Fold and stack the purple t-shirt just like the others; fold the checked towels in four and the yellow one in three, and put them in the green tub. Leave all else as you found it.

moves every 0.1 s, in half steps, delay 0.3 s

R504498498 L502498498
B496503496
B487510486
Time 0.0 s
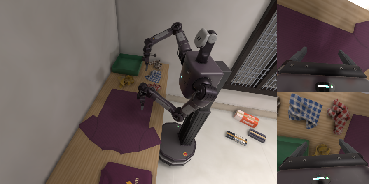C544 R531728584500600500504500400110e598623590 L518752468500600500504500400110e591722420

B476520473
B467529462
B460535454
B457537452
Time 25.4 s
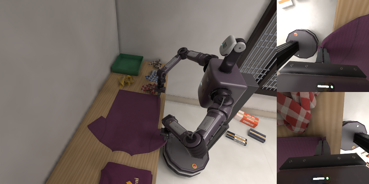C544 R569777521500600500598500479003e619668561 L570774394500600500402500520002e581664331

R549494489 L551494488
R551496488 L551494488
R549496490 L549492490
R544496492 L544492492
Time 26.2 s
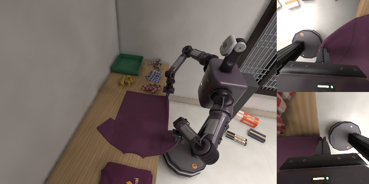C544 R590776516500600500598500479003e630667566 L590771390500600500402500520002e590664323

R502498499
L502500499
hold
hold
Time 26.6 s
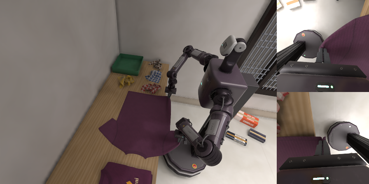C544 R593776515500600500598500479003e631667566 L593770389500600500402500520002e591664323

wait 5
R500498500 L498492501
R501494502 L494484502
R497490503 L486474502
R493488504 L478464505
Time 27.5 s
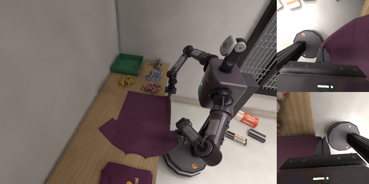C544 R593776515500600500598500479003e631667566 L593770389500600500402500520002e591663323

R491486505 L468458506
R487484506 L464454507
R485484507 L461456508
R487486504 L457460512e478482509
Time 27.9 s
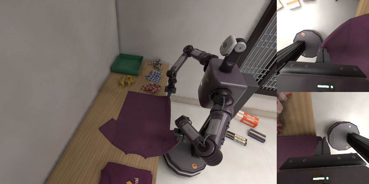C544 R591774516500600500598500479003e631666566 L589764390500600500402500520002e591661323

R487488504 L456464512e475480512
R485490507 L453468511
R483490505 L449470512
R480490504 L447470511
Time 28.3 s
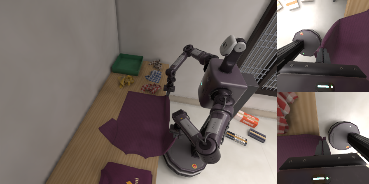C544 R588770517500600499598500479003e630665566 L579754392500600500402500520002e587657325

R480490504 L445472511
R483492505 L444474514
R483494505e484494495 L444478514
R481494506 L444482514e470482524
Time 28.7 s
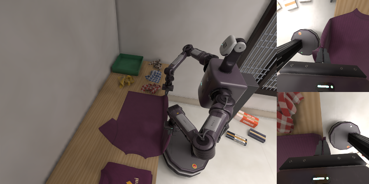C544 R583768519500600500598500479003e628664566 L567748395500600500402500520002e583655328

R481494506 L444488514e471476526
R481496506 L443492512e471484528
R479500507 L443500512e472494530
R479502507 L444508514
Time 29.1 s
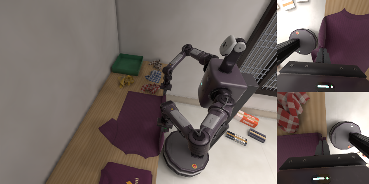C544 R579767520500600500598499479003e626663565 L554744398500600500402500520002e577651333

R478504505 L442514514
R478506505 L441518513
R479508507 L441522513
R481508506 L443526512
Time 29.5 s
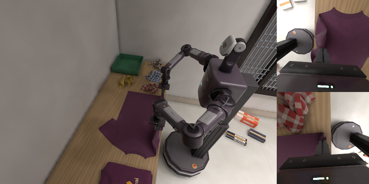C544 R574768521500600500598500479003e623663564 L541744401500600500402500520002e571651340

R483510505 L447528513
R483510505 L453530511
R485510505 L457530510
R487510504 L461530508e480508542
